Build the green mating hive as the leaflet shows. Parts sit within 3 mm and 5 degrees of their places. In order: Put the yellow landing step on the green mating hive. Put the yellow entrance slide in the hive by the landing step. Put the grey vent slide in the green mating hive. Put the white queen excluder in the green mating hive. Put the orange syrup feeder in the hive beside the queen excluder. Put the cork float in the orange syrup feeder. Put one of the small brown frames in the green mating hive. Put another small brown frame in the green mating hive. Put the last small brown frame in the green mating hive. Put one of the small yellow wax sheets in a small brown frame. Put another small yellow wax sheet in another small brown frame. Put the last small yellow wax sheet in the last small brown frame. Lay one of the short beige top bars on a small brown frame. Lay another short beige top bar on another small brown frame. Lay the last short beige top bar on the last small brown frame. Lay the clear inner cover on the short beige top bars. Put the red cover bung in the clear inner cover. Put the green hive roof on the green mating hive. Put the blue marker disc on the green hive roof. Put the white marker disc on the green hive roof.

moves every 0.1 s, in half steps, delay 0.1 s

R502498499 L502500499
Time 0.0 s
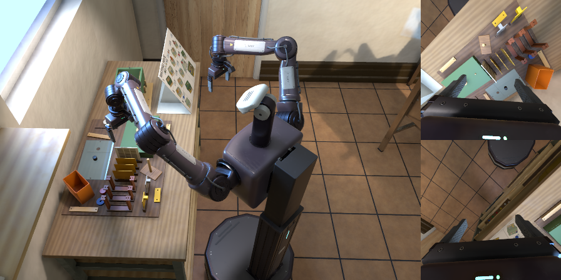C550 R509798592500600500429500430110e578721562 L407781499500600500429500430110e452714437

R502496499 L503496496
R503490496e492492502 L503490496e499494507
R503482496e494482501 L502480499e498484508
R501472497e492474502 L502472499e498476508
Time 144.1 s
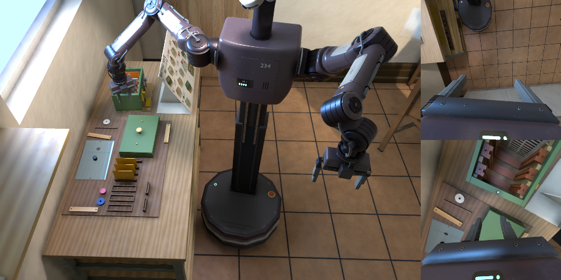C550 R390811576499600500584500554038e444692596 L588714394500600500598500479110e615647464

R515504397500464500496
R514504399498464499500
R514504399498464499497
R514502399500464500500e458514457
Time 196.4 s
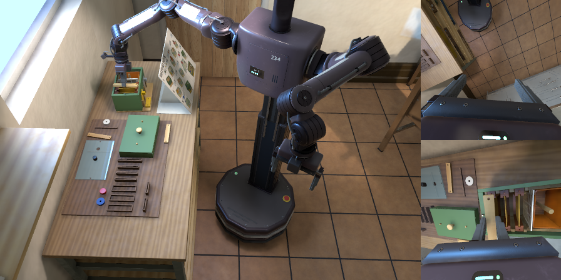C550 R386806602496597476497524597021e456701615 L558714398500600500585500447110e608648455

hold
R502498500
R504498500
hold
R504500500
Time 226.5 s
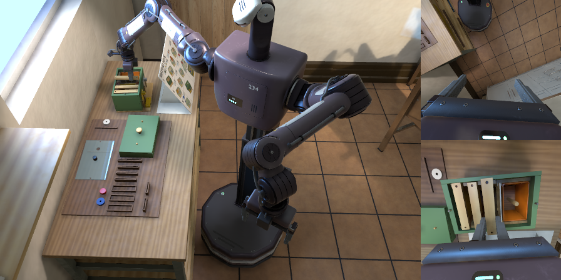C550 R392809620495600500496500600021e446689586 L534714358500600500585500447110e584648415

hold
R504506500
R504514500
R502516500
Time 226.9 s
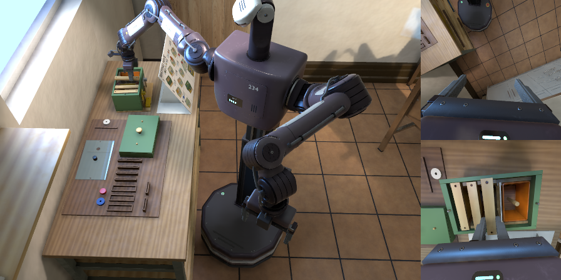C550 R392810620495600500496500600021e446690586 L535714358500600500585500447110e584648415

R502514500
R502512500
R504510500
R504506498500500498500
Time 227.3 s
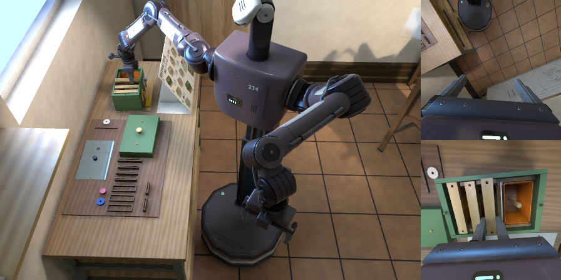C550 R392814620495600500496500600021e445693586 L534714358500600500585500447110e584648415

R506504500
R506502500500500496500
R504502500498500494500
R502504500500500494500
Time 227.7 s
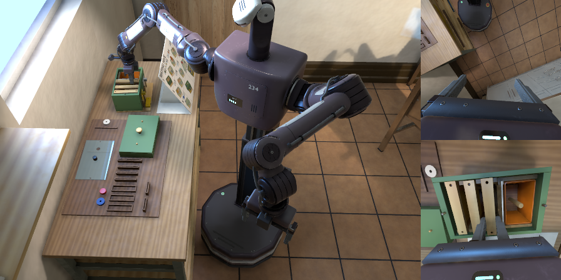C550 R392815620499600500496500600021e443695584 L534714358500600500585500447110e584648415

R502506500500500496500
R502508500
R502508500
R502504500
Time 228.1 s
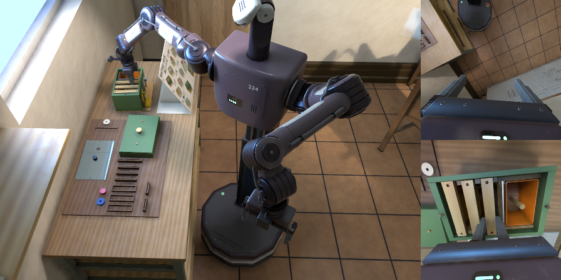C550 R392817620501600500496500600021e441697583 L534714358500600500585500447110e584648415

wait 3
R504500500500500500510
R504500502500500500505
hold
hold
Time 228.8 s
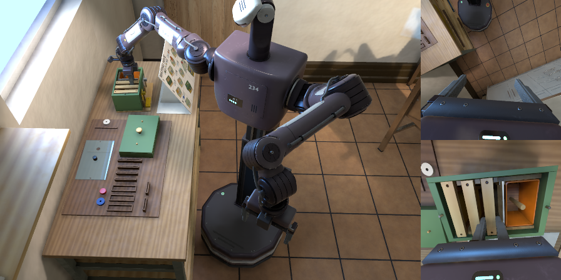C550 R392817620501600500496500600021e441697583 L534714358500600500585500447110e584648415

R502500500
hold
hold
hold
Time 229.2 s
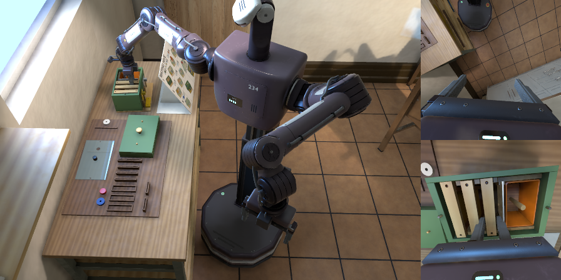C550 R392818620501600500496500600026e441697583 L534714358500600500584500447110e584648415

R504476500
R502454496
R499452484500508500500
R492462465500518500500
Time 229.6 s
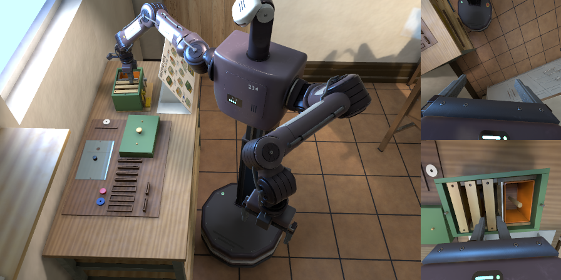C550 R392811619501600500497500600026e442693584 L534714358500600500585500447110e584648415

R485480447500526500500
R482494435500532500503e504498502
R480502429498536502500e504506504
R480502429498536502500e500510502
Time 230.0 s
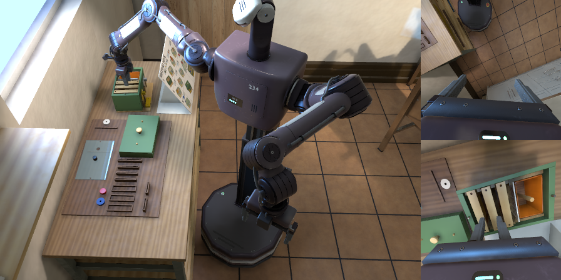C550 R388808607500600500518500598026e444689584 L534714358500600500585500447110e584648415

R480500431500536500500
R480500429500536500500
R481504425500536502500
R479506423500534502500
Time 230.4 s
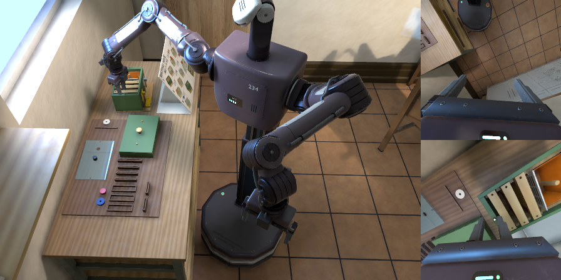C550 R383809591500600500544500590029e443691584 L534714358500600500585500447110e584648415

R481508427500534500500
R480510431500536500503
R480514435502536502500
R480516433502536502500
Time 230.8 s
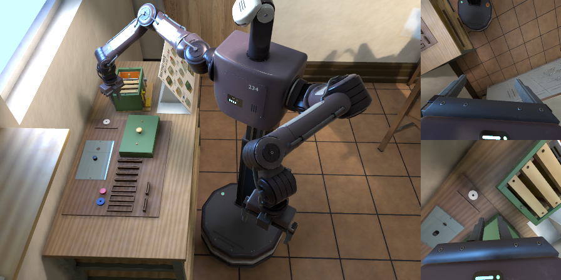C550 R377812573499600501569500572032e438696580 L534714358500600500585500447110e584648415

R482518431500536500500
R482518431500536500500
R480518431500534502500
R480518429502534502500
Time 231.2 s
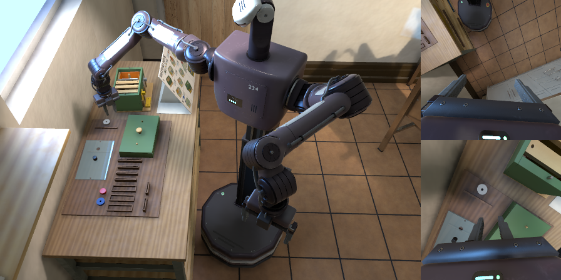C550 R373815560499600501584500554032e433699575 L534714358500600500585500447110e584648415

R482518429502536500500
R480518429500536500500
R480518431500536502500
R480518431502536502500
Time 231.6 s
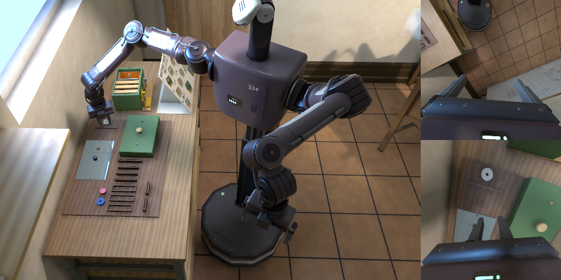C550 R367821542499600503597500526032e424705563 L534714358500600500585500447110e584648415

R480518431502536500500
R482520431500536500500
R482518429500534502500e474524428
R482516429502534502503e479524423
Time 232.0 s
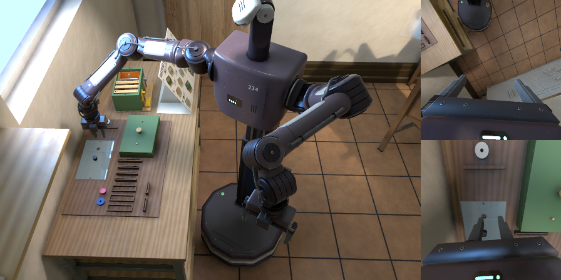C550 R363825529500600503600500502032e420710553 L534714358500600500585500447110e585648415

R482514437502532502500
R487516447500528500500
R489510455500524500500
R494506466500518502500
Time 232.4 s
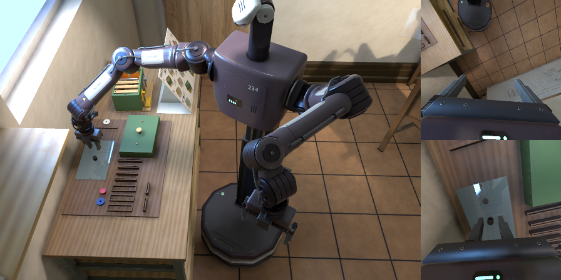C550 R359829515500600504598501480035e416715539 L534714358500600500585500447110e585647415

R497504478500512502500
R499502486500508500500
hold
hold
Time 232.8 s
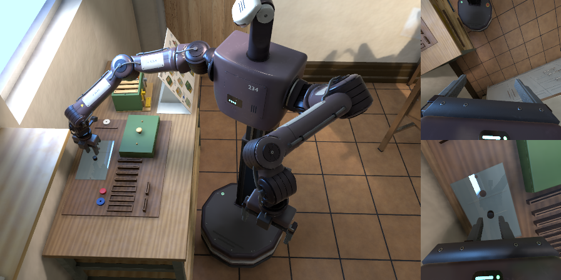C550 R358830510501600504596501471035e416719532 L534714358500600500585500447110e585647415

hold
hold
R502514500
R502532500
R504538500
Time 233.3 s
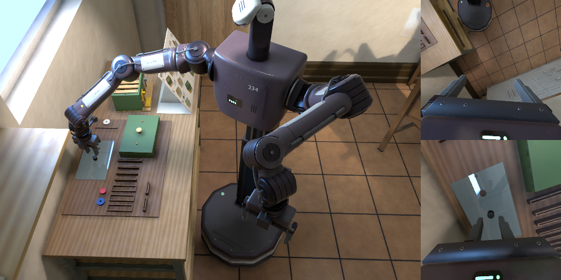C550 R357831510500600504596501471035e416720530 L534714358500600500585500447110e585647415

R502534500
R504530502
R504524502
R504512502
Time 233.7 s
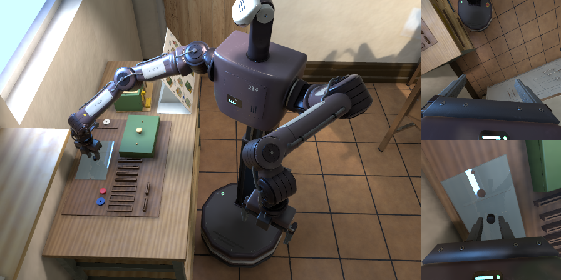C550 R357841510501600505596501471035e419729522 L534714358500600500585500447110e585647415

R506502500
hold
R506496500500500502479
hold
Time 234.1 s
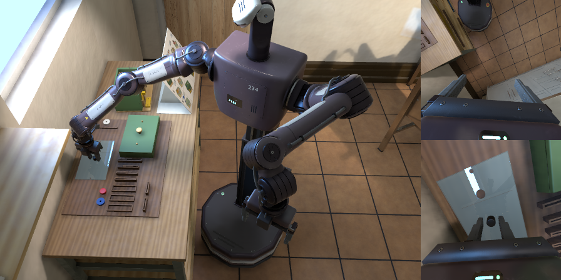C550 R357842510501600504596501471035e420730521 L534714358500600500585500447110e585647415

hold
hold
hold
hold
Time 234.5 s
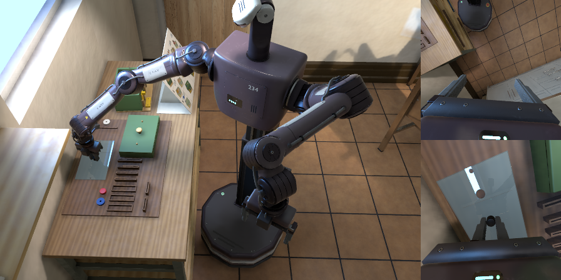C550 R357842510500600504596501471019e419729522 L534714358500600500585500447110e585647415

hold
R506496502500500500494
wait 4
R506496502
hold
hold
R506472502
R508446504
R509418509500498500500
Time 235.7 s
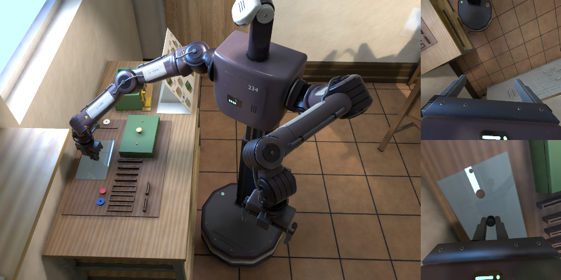C550 R357840510500600505596501471019e419727524 L534714358500600500585500447110e585647415

R513406515500494500500
R518426525498482500500
R524460534498468498500
R525478542500460498500
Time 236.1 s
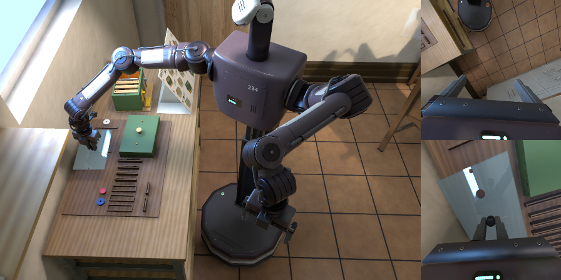C550 R360823514499600504598501481019e417713543 L535714358500600500585500447110e585647415

R527482546500458500500
R527482552500460500500
R529482554500460500500
R527480556498460500500
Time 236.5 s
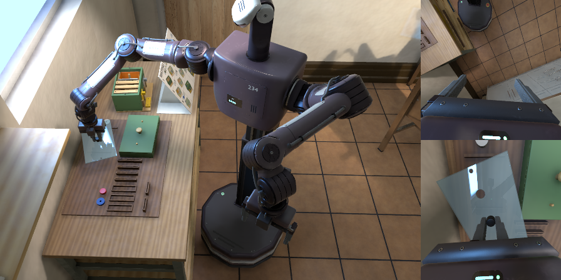C550 R365819525499600504599501512019e421708556 L534714358500600500584500447110e585647415

R525478556498460500500
R521480551500460500500
R517484547500460500500
R515484545500460500500
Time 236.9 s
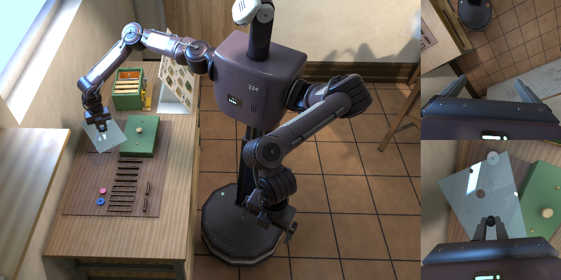C550 R369816536498600503591501542019e426704566 L535714358500600500585500447110e585647415

R513484545500460500500e518496527
R513482545500460500500e518498527
R513482547500460500500
R513482549500460500500
